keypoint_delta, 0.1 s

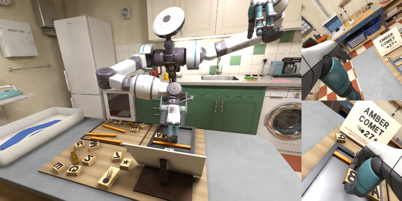R 108 428 649, 0 100 -3, -30 -3 -95, 40, tips 21 27 153, 29 88 154, 5 88 154. L 444 -58 646, 0 100 0, 31 0 95, 119, tips 21 14 152, 30 -130 154, 6 -130 154. Base. Camera 1288, -2 32 95, 100 5 0

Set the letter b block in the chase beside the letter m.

R499501501501501503498500495t500499500i500501500m500501500 L500500500
